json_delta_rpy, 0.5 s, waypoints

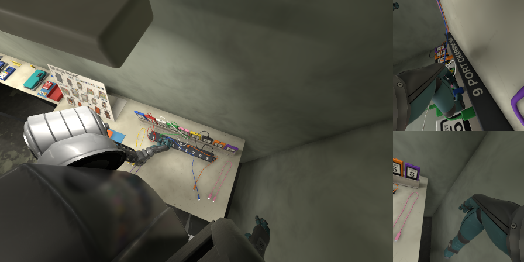R 251 -266 257, -1 0 -100, 100 0 -1, 96, tips 15 -12 123, 21 106 124, 4 106 125, -13 107 122. L 185 366 56, 77 59 -26, -61 79 -3, 4, tips 18 -33 107, 18 -59 109, 6 -45 63, -10 -43 55. Base. Camera 191 42 971, 19 25 -95, 80 -59 0

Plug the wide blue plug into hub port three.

{"right": {"position": {"x": 0.0, "y": -0.2, "z": 0.1}}, "left": {"position": {"x": -1.3, "y": 1.1, "z": -8.7}, "rotation": {"roll": -2.7, "pitch": 0.6, "yaw": 2.0}, "grip": 0.00, "thumb": {"thumb_x": 3.7, "thumb_y": -25.1, "thumb_z": -16.0}, "index": {"index_x": 6.0, "index_y": 24.0, "index_z": -18.0}, "middle": {"middle_x": 0.0, "middle_y": 0.0, "middle_z": -0.1}, "ring": {"ring_x": 0.0, "ring_y": -0.1, "ring_z": 0.6}}, "base": {"forward": 0.0, "left": -0.1, "turn_left": 0.0}}
